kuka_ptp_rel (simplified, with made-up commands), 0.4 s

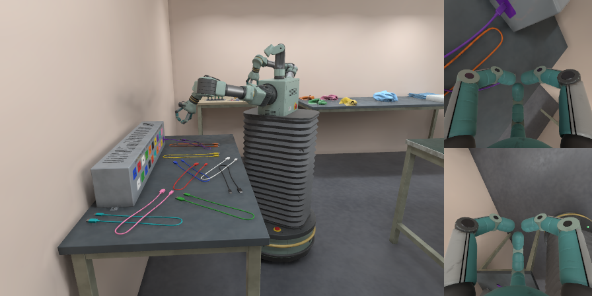R joints 148 71 -120 119 -121 116 25, 420 -411 269, 35 -13 -93, -87 32 -37, 13, tips 0 -14 133, 12 7 133, -12 7 133. L joints 120 67 -120 124 -142 91 57, 502 391 132, 49 22 -84, 77 34 54, 10, tips 0 14 132, 11 -6 131, -11 -6 132. Torso joints 273. Base. Camera -593 1687 487, 50 -81 -30, -85 -52 -2

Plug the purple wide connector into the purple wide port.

R: PTP_REL {A1 0.17, A2 -0.01, A3 0.02, A4 0.01, A5 0.02, A6 0.17, A7 -0.09}
R: GRIP(13.1)
L: PTP_REL {A1 -8.55, A2 -4.20, A3 0.69, A4 -2.50, A5 3.46, A6 -9.32, A7 -2.37}
L: GRIP(12.6)
